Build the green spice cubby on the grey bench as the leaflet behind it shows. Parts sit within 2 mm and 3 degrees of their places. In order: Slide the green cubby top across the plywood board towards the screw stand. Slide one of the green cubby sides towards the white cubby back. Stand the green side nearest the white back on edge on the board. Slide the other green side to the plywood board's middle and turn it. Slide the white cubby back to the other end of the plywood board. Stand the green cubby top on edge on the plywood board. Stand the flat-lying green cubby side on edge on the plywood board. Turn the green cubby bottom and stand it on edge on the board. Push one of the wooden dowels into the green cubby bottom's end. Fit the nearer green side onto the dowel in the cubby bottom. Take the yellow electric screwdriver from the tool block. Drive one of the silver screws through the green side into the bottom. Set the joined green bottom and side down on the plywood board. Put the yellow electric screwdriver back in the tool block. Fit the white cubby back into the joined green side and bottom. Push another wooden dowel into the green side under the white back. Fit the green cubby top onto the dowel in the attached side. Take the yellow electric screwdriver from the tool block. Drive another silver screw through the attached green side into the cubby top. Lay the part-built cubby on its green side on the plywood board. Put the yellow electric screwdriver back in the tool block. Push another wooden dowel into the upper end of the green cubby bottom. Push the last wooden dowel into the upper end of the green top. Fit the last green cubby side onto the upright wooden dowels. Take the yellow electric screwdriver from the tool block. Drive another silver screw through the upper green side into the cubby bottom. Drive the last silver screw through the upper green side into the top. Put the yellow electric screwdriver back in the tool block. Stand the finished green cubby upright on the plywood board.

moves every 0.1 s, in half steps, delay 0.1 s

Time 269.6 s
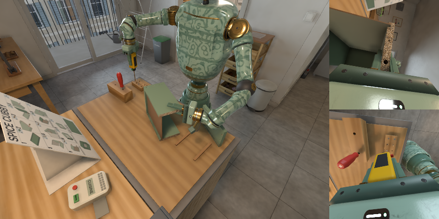C544 R451621492500600499544500590042e441576562 L507621388407498537502400500016e609619419

hold
hold
hold
R502500499
R504504498
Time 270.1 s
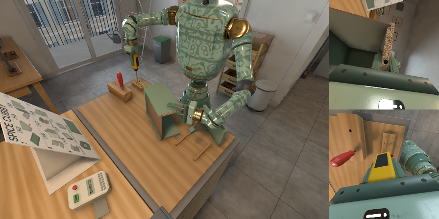C544 R453621492501600499543500590042e441576563 L507621388407498537502400500016e609619419

R507510497501498502500
R509514496
R506516495
R505514496
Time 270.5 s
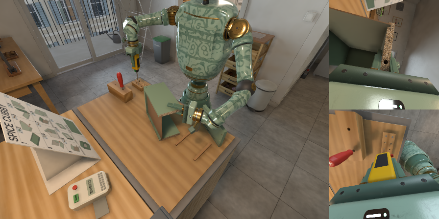C544 R455624492500600500542500591042e441578562 L507621388407498537502400500016e609619419

R504510498
R502508499
R500506500
R500504500
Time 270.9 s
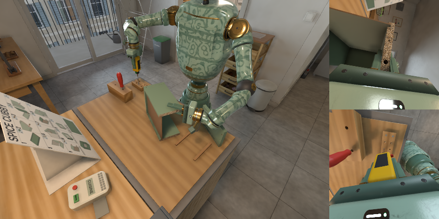C544 R455627492500600500542500591042e442579562 L507621388407498537502400500016e609619419

R500504500
hold
hold
R500502500
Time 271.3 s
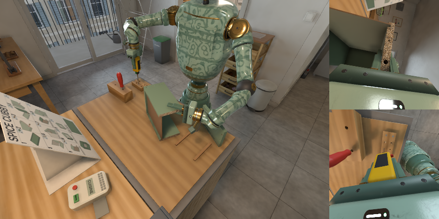C544 R455627491500600500542500591042e442579562 L507621388407498537502400500016e609619419

R500498500
R500490500
R500478500
R500464500
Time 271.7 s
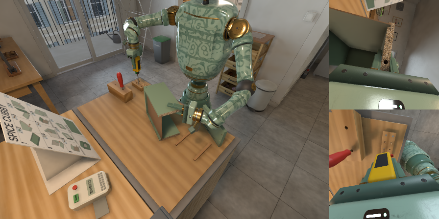C544 R455626492500600500542500591042e441579562 L507621388407498537502400500016e609619419

R500454500
R499448498
R499454498
R499466498
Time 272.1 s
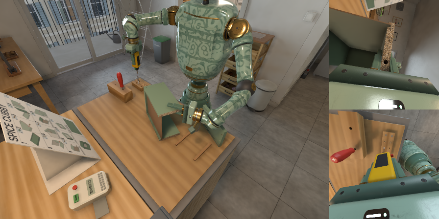C544 R455618492500600500542500591042e441574561 L507621388407498537502400500016e609619419

R500484500
R502494499
hold
hold
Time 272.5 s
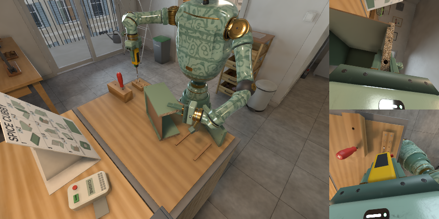C544 R455614492500600500542500591042e440571561 L507621388407498537502400500016e609619419

R503494497498508496500
R506492495495516489500
R514488492491528480500
R518486487485538472500
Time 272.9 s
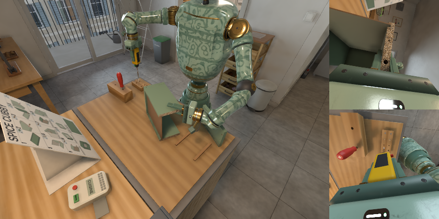C544 R456613491504600498547500588042e440571561 L507621388407498537502400500016e609619419

R521488484483544466500
R520496482480546465500
R521502478479546463500e507536541
R520508476476546462500
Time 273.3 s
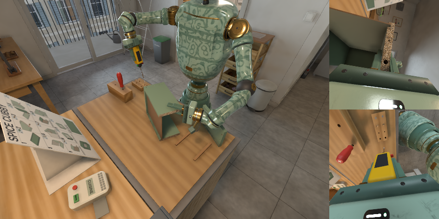C544 R460611488523596482571496570042e441573567 L507621388407498537502400500016e609619419

R517514475475544463500
R515520476475542463500
R513524475472540462500
R513528475471538460500
